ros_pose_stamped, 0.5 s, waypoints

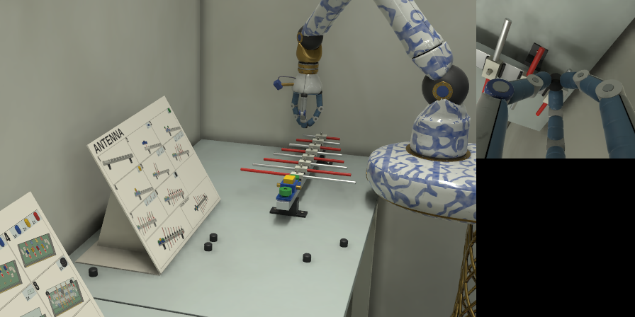R 444 -216 117, 1 0 -100, 0 -100 0, 12, tips 0 -14 146, 12 7 146, -12 7 147. Base. Camera 80 1830 713, 25 -91 -33, -96 -27 2
pose: {position: {x: 0.4440, y: -0.2156, z: 0.1167}, orientation: {x: -1.000, y: 0.001, z: -0.004, w: 0.001}}
gripper: {position: 0.0124}
thumb: {thumb_x: 0.0000, thumb_y: -0.0145, thumb_z: 0.1462}
index: {index_x: 0.0122, index_y: 0.0075, index_z: 0.1458}
middle: {middle_x: -0.0119, middle_y: 0.0070, middle_z: 0.1468}
base: {forward: 0.0000, left: 0.0000, turn_left: 0.000}

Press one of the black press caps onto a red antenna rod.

pose: {position: {x: 0.3986, y: -0.2371, z: 0.1228}, orientation: {x: -1.000, y: 0.002, z: 0.001, w: 0.001}}
gripper: {position: 0.0000}
thumb: {thumb_x: 0.0000, thumb_y: -0.0055, thumb_z: 0.1423}
index: {index_x: 0.0032, index_y: 0.0019, index_z: 0.1408}
middle: {middle_x: -0.0014, middle_y: -0.0005, middle_z: 0.1408}
base: {forward: -0.0002, left: 0.0000, turn_left: 0.000}
